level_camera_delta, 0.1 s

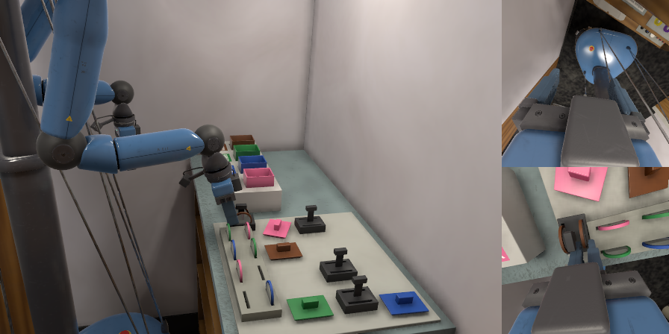R -35 570 987, 25 97 4, 14 0 -99, 13. L -387 552 1315, 0 100 0, 44 0 -90, 94. Base. Camera 617, 1 40 92, 100 -2 0

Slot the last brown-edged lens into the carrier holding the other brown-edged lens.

R499497500 L500500500
